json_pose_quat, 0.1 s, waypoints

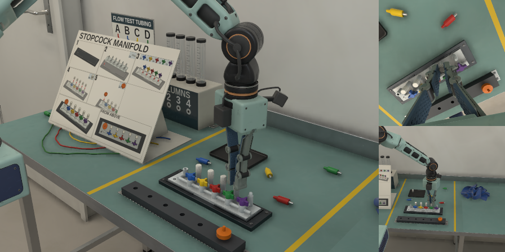R 452 -287 68, 0 0 -100, -32 -95 0, 12. Base. Camera -179 -740 520, 67 62 -40, 68 -73 -1
{"arm": {"position": [0.452, -0.287, 0.068], "rotation": [0.000, -0.987, 0.161, 0.000], "gripper": 0.012}, "base": [0.000, 0.000, 0.000]}

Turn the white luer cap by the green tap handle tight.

{"arm": {"position": [0.452, -0.287, 0.067], "rotation": [0.001, -0.986, 0.165, 0.001], "gripper": 0.022}}
